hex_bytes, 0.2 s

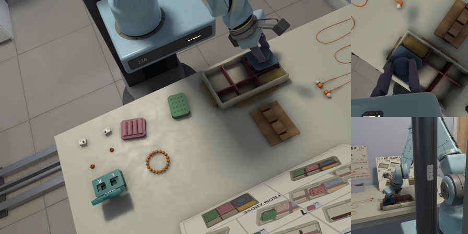R 146 573 445, 49 83 -26, -37 -6 -92, 34. Base. Camera 1419, -12 89 44, 99 13 0

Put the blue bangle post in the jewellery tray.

7D37F78178108017E8966800800800
